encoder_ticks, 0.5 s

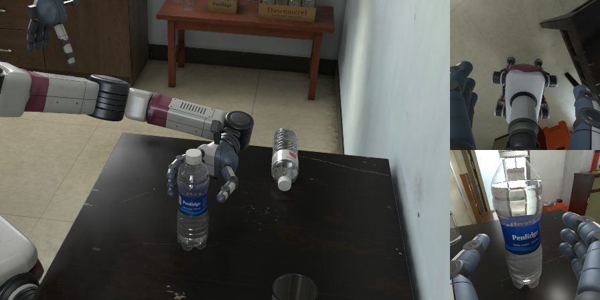R joints 81 -9 -95 66 -151 100 9, 405 -555 119, -93 -37 -8, -37 93 1, 95, tips 0 -58 145, 23 56 147, 0 55 147, -23 55 147. L joints 136 21 80 112 117 81 -4, 454 23 228, 0 0 -100, 0 -100 0, 126, tips 0 76 145, 23 -74 147, 0 -74 147, -23 -74 147. Torso joints 134. Camera -328 -1292 860, 63 57 -53, 69 -73 4
2971,1951,966,2798,324,3183,2149,95,0,-58,145,23,56,147,0,55,147,-23,55,147,3590,2288,2956,3320,3380,2971,2003,126,0,76,145,23,-74,147,0,-74,147,-23,-74,147,134

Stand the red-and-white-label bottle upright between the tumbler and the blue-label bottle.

3122,1963,959,2674,408,3232,2177,96,0,-58,145,23,55,147,0,55,146,-23,55,147,3590,2287,2956,3320,3380,2971,2003,126,0,76,145,23,-74,147,0,-74,147,-23,-74,147,134
